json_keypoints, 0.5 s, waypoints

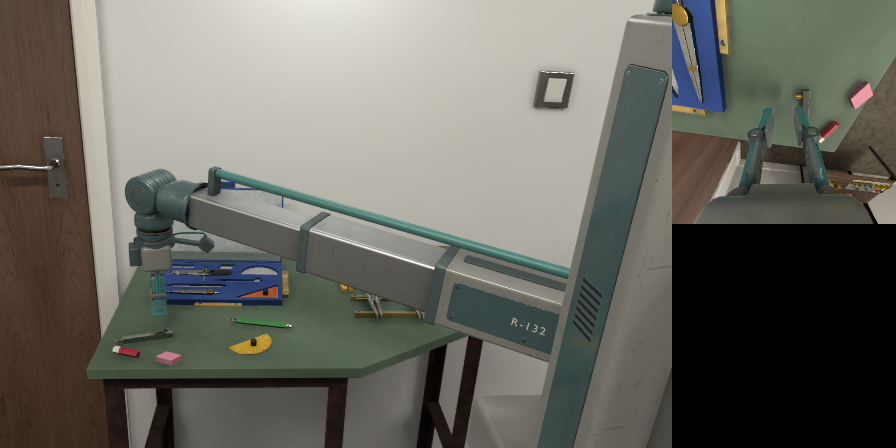R 476 731 54, 1 0 -100, -97 -23 -1, 25. Camera -549 519 630, 93 -11 -36, -9 -99 6
{"arm": {"points": [474.8, 731.4, 174.1, 498.1, 736.4, 54.3, 453.8, 726.1, 54.0]}}

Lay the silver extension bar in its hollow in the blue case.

{"arm": {"points": [437.3, 745.0, 165.2, 459.4, 750.9, 45.2, 415.6, 738.7, 45.2]}}
